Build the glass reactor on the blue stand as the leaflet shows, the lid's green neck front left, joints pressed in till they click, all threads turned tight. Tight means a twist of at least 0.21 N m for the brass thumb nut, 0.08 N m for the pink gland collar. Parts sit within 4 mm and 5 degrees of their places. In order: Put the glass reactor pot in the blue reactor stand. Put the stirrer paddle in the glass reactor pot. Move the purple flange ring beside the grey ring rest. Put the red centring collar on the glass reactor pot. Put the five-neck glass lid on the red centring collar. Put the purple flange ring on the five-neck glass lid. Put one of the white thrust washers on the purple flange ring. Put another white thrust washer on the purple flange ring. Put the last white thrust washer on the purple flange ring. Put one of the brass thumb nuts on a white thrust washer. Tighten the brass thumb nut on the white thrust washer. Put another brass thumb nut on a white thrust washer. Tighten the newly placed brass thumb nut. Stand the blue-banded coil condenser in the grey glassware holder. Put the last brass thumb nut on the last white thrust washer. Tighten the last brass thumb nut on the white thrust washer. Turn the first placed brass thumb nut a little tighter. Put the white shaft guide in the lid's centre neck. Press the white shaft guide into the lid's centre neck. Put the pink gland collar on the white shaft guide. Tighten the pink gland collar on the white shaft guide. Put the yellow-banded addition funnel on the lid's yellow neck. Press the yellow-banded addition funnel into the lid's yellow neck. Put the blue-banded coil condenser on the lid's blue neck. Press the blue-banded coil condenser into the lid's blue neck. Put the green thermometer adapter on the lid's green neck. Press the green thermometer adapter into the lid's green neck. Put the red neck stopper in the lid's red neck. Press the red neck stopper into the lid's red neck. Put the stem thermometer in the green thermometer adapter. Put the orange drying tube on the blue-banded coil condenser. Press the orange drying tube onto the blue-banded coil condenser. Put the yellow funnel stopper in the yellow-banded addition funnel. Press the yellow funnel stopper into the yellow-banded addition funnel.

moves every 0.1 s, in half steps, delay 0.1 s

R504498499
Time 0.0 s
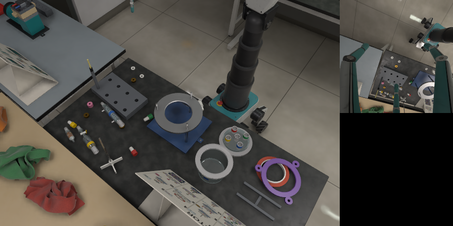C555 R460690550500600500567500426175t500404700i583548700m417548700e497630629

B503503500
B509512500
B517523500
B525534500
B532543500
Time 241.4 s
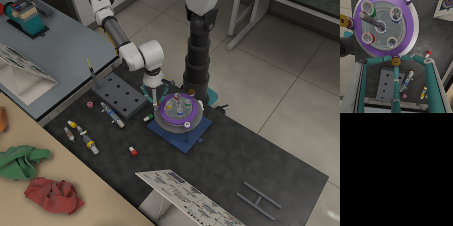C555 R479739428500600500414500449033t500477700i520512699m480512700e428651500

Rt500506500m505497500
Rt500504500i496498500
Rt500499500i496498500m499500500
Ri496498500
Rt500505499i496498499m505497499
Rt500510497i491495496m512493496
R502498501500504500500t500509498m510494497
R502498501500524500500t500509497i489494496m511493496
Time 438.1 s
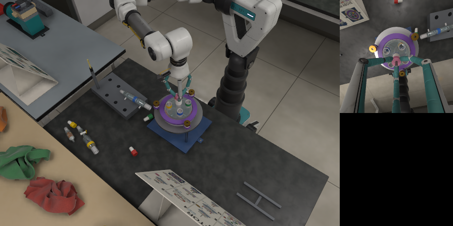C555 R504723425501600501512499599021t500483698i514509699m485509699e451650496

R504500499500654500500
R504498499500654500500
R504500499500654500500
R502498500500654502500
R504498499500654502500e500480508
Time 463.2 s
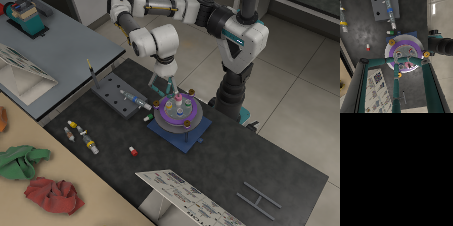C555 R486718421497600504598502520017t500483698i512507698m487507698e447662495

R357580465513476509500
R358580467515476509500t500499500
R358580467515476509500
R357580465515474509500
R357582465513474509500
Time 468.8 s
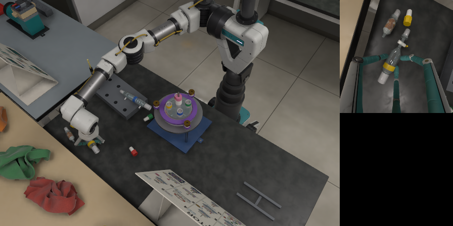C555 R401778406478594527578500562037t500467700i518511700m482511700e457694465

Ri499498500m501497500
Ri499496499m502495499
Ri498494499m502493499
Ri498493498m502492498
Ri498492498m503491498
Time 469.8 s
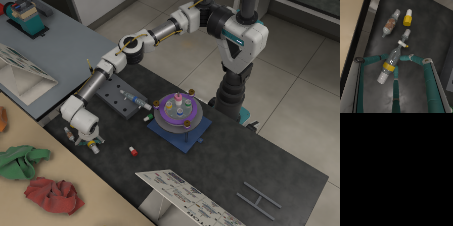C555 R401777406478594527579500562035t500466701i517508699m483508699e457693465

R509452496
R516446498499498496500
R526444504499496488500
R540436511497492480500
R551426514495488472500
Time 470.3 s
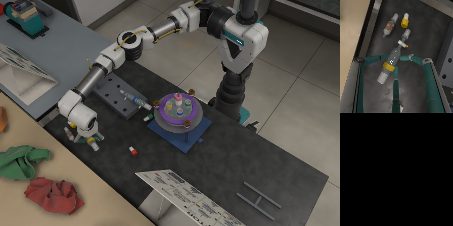C555 R404768406483595526577497563035t500466701i517508699m483508699e455688468

R551432514496488474500
R542444512497490478500
R527466508
R515482502500498492500
hold
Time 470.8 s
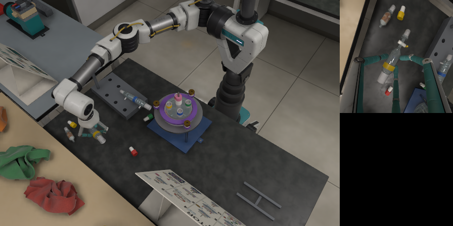C555 R412758407494597523572488568035t500466701i517508699m483508699e452684473

hold
hold
hold
R511488503499498496500
R520476505498496492500
R538452511495492481500
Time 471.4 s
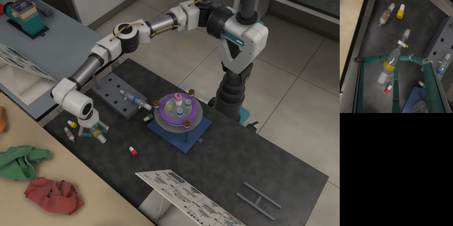C555 R413757408496597523572487569035t500466701i517508699m483508699e452684473

R556432517493488471500
R578410522489482457500
R595398528487478448500
R611392532483474440500e478490551
R620394536478472435500e475484558
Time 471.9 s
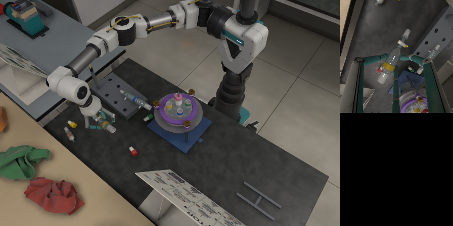C555 R429741411520596517557474578035t500466701i518508699m483508699e448680482

R626402537475472430500e477486565
R631408540470472429500e475496572
R635414539468474428500e475522574
R637418538463476427500e474544577
R637422538461478427500
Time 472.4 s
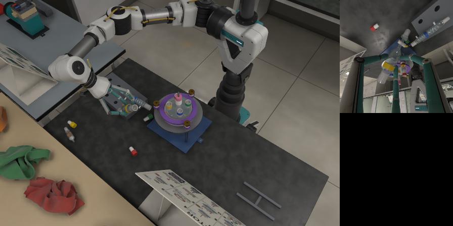C555 R457723418559580506528472592035t500466701i518508699m483508699e443680497

R635424539460480430500
R628428536461482433500
R619436532462486439500
R606444528466488447500
R593452525470492454500
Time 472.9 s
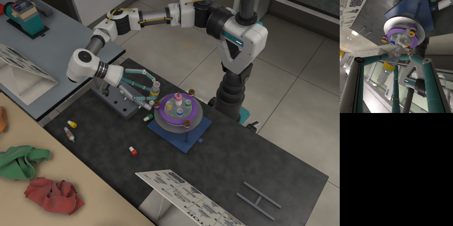C555 R483708424587549498508490599035t500466701i518508699m483508699e440693510

R570468518477494466500
R548484513484498477500
R526502506
R515514502496500493500
R506514501
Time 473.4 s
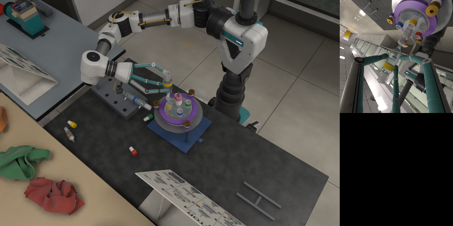C555 R492704426594535495505500600035t500466701i518508699m483508699e440701516

R504510501
hold
hold
R504498499
hold
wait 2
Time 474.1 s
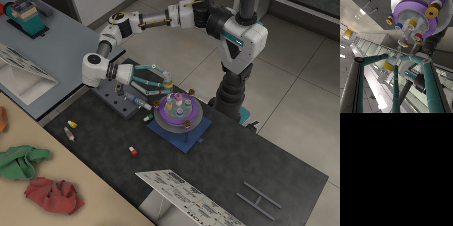C555 R492706426594534495505500600035t500466701i518508699m483508699e440702516

hold
R504498499
hold
hold
R502502501499500504500
R503502503
R503502503499500506500
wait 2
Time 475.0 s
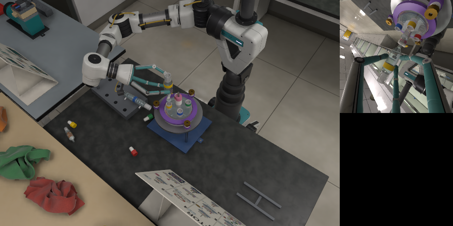C555 R492706426593536495505500600035t500466701i518508699m483508699e440701516

hold
R502498501
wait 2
R504502501
R503508503
R503514503e501504504
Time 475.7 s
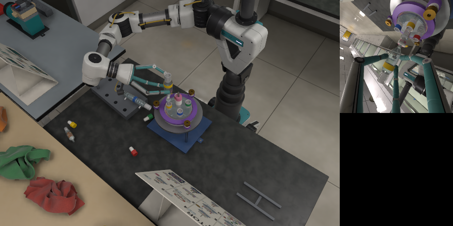C555 R492707427593537495505500600035t500466701i518508699m483508699e440701516

R502518501e501504506
R504522501
R504526499
R504524499
R502520500
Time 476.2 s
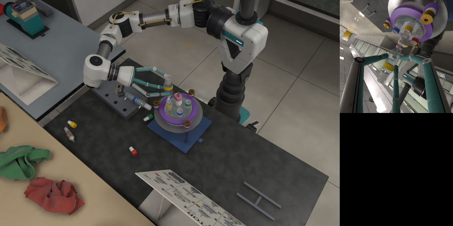C555 R492711427593537495505500600035t500466701i518508699m483508699e440702517

hold
R502506501
hold
hold
hold
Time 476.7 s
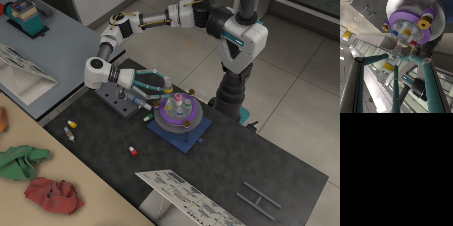C555 R492714427593537495505501600035t500466701i518508699m483508699e440703518

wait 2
Rt500490500i507504500m493504500
hold
Rt500490500
R504498499t500494499i501502500m498502500
Rt500500499i498500500m502500500
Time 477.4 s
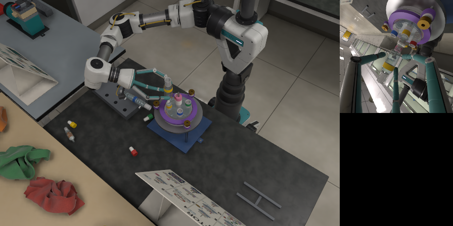C555 R492714427593537495505500600053t500455701i524512699m476512699e440703518

Rt500504498
Rt500505499i498500500m502500500
hold
hold
Rt500501500
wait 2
R494494499t500505500i499500500m501500500
R484490500t500511500
R471486499t500512500
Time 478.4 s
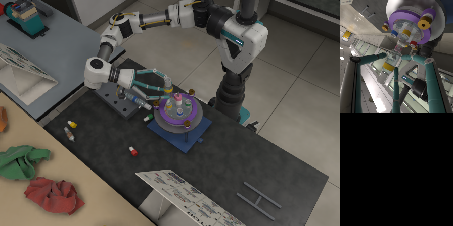C555 R492713427593537495505500600045t500462699i521512699m479512699e440703517

R463480499t500512500i499500501
R465472498t500505498i492495498m508494497
R473462500
R485440499t500504498i491495497m509494497
R496420499499500504500t500506499i494497498m506497499
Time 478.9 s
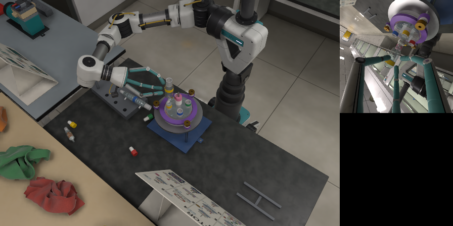C555 R485709427593537495505500600026t500474698i514508697m486508697e440700515

R504412499499498511500t500501502i507504503m492505503
R510418498497498521500t500499502e498438484
R516436496495496536500i509505503m491505503
R521450495494494549500
R530464495493492564500
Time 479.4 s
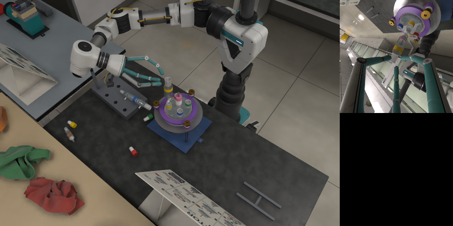C555 R485695426588548496503503600034t500476699i520511700m480512699e440688512

R533472494493490572500
R537478491492490578500
R537480491493488580500
R539482490493486580500
R539484490495486580500e532394463
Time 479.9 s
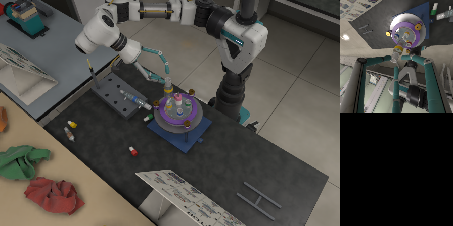C555 R489693425555584498493507600034t500477699i520512700m480512700e443669506

R537486491496484577500e543388465
R535488491499486572500e548384476
R532490494500488560500e548398478
R526496496501490547500e541418490
R516510498501494529500e527446502
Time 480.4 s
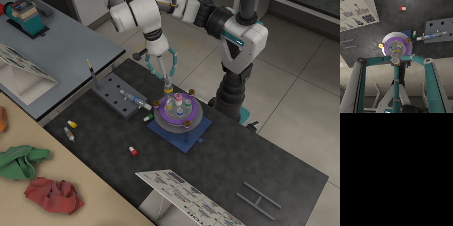C555 R493692424510600500481502598034t500477699i520512700m480512700e452648500

R508524500500496516500e514472507
R504528501
R502526501
hold
R504508499
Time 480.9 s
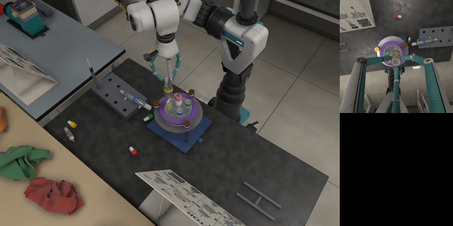C555 R493696424500600500479500598034t500477699i520512700m480512700e454644500

hold
hold
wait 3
Rt500504500i495497500m505497500
hold
Rt500504500i495497500m505497500
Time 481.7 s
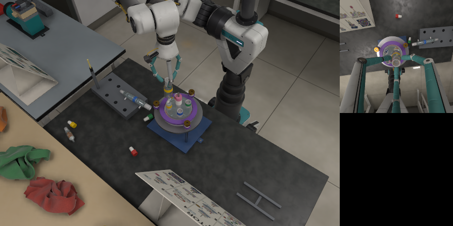C555 R493697423500600500479500598029t500479699i518510700m482511700e453644500

Rt500504500i495497500m505497500
Rt500504500i495497500m505497500
Rt500501500i498499499m502499499
Rt500509497i487493495m513493495
Rt500518493i476486489m524486489
Rt500525490i469482484m531482484
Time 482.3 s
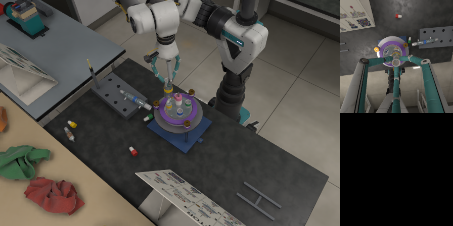C555 R493697423500600500479500598020t500483699i514508700m486509700e454644500

Rt500523491i470483485m531481485
hold
Rm530480485
R502498500500484500500
R502498500500452500500
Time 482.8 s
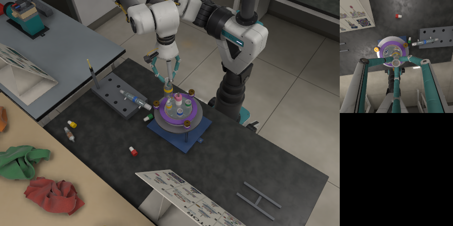C555 R493697424500600500477500597018t500484698i513507699m487509699e453645500

R502498500500422500500
R504498499500404500500
R504498499500398500500e492518494
R504498499500396500500e497502505
R504496499500394500500
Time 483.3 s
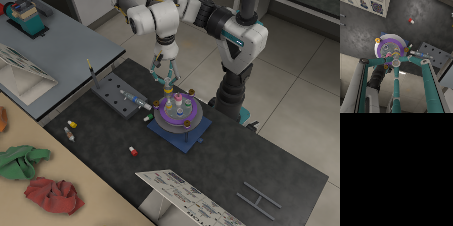C555 R493697423500600500427500568018t500484698i513507699m487509699e452648498

R504496501500394500500e494510501
R504500499500412500500e495506505
R502508500500442500500i470484486m530479485e500494510
R504512499e501492512
R504518501
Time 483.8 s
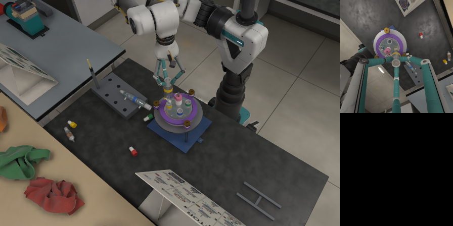C555 R493698423500600500402500521018t500484698i512508699m486508699e452647499

R502522500
R500526500
R500526498i472483486m531482485
hold
R500524500
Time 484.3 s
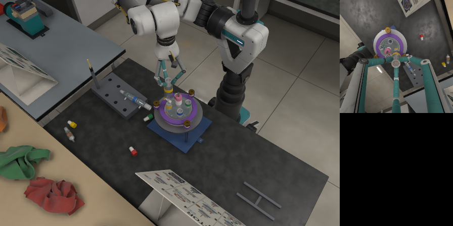C555 R493699423500600499402500520018t500484698i511508698m486508699e452647499

hold
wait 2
R502510500
R502498500
R502492500
R502490501
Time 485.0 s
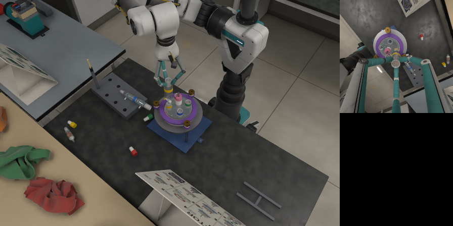C555 R493698423500600500402500520018t500484698i511508698m486508699e452647499

hold
hold
hold
hold
hold
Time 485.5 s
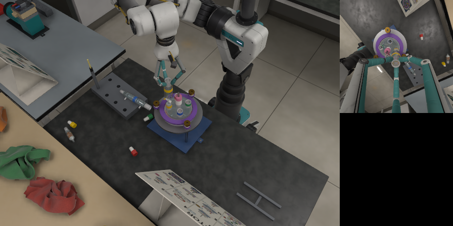C555 R493698423500600500402500520018t500484698i511508698m486508699e452647499

R502496501t500512496i485491494m516491494
R502498501t500500499i499500500m500500501
Rt500499500i501500500m499500500
Rt500499500i501501500m499501500
R504500499t500499500i501501499m499501499
Rt500498500i501501500m498501500
Rt500497500i502502500m497501500
Ri502501500m498501500
Ri504502500m497502500
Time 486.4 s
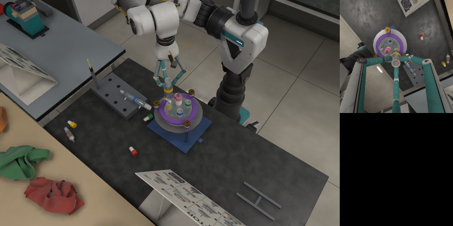C555 R493698423500600500402500520028t500478698i515510698m481510699e452647499

Rt500499501i504502501
R502496500t500499501i504501501
R502486501t500499501i503501501
R504472501t500499500
R504450501
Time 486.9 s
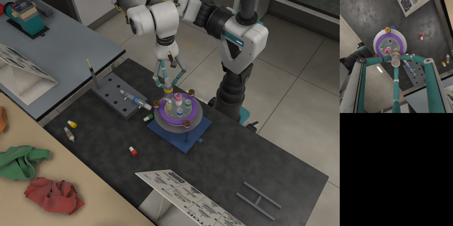C555 R493697423500600500402500520034t500477699i520512699m479512699e453646499

R504432499e519462510
R504432499e526450514
R504440499
R504460501
hold
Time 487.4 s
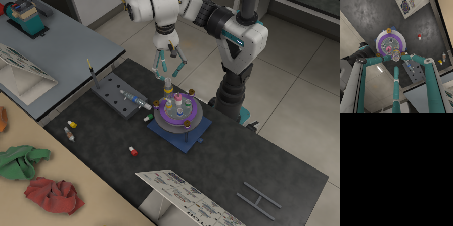C555 R493685423500600500402500520035t500476699i521512700m479512699e457639500

hold
hold
hold
hold
B499500500
B492499500
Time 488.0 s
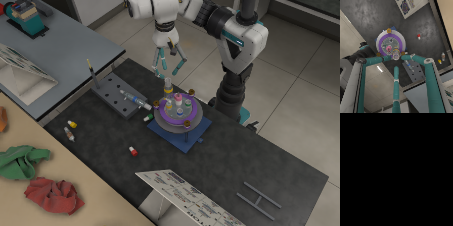C555 R493685423500600500402500520035t500476699i521512700m479512699e457638500

B479497500
B465495500
B453493499
B445492499
B441491500
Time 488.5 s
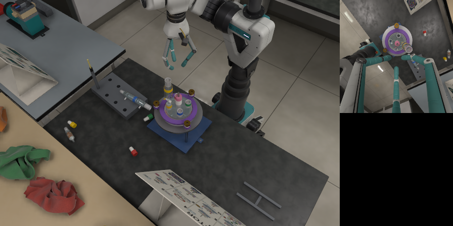C555 R506684439500600500402500520035t500476699i521512700m479512699e470638516

B442492500
B447493499
B456494499
B469495500
B484498500
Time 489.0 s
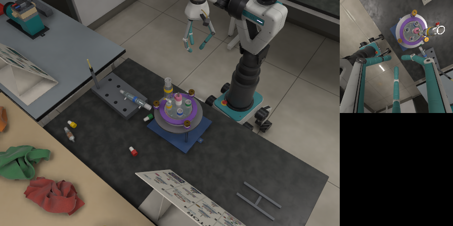C555 R522684459500600500402500520035t500476699i521512700m479512699e487638536

hold
hold
hold
hold
hold
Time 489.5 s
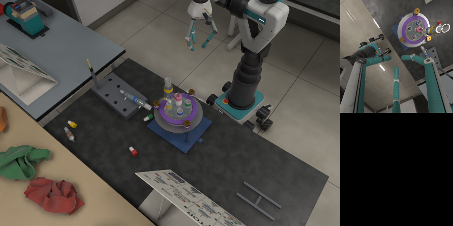C555 R523685459500600500402500520035t500476699i521512700m479512699e488638536

hold
hold
hold
R496508499500508502500t500502500i498499500m502499500
R483520498500518502500t500504499i494496498m506496498
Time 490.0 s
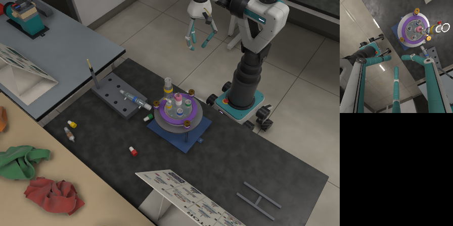C555 R523685460500600500402500521034t500476699i520512700m480512699e487638537

R464542496503536503500t500501500i498499500m502499500
R443564495503554505500t500504499i494496498m506497498
R420592495504574507500t500511497i487493496m513493496
R405610492502590510500t500500501i502501501m498501501e474536521
R393622493501600512500e476536518
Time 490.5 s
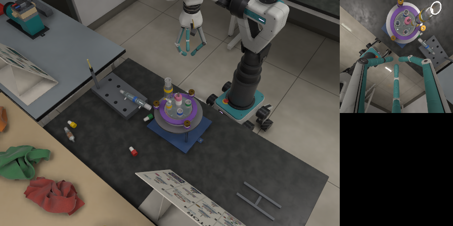C555 R510698459497600503417496556011t500486697i509505696m491505696e484643539

R391626494499604515500e477538514
R389628492500606516500e477540508
R389628492498606517500e479542499
R387628493496606517500e482542492
R387628493495604520500
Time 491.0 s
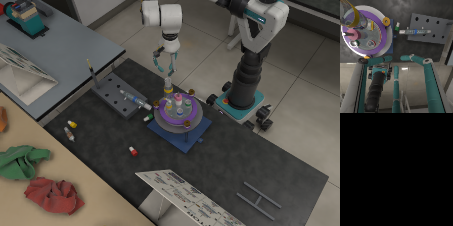C555 R488724457491599507475491596029t500479700i518511700m482511700e480650540

R387630493495604520500
R389626492493602522500
R398618494493596520500
R410604495492584518500
R434582498494564516500
